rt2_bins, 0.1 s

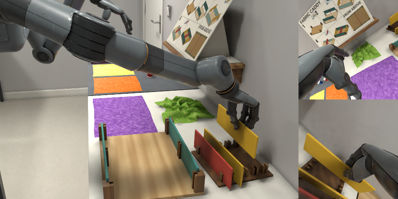R 735 -339 977, 4 -1 -100, 100 5 4, 0, tips 16 37 124, 24 53 125, 6 53 124, -13 51 122. L 448 176 1183, 0 0 -100, -100 0 0, 96, tips 17 13 122, 29 -106 123, 6 -107 125, -18 -107 121. Base. Camera 231 -1085 1416, 25 89 -38, 96 -27 0

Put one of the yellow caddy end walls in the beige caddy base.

0 124 132 128 128 128 135 254 128 128 128 128 128 128 128 128 128 128 128 128 128 128 128 128 128 128 0 128 128 128 128 128 128 128 128 128 128 128 128 128 128 128
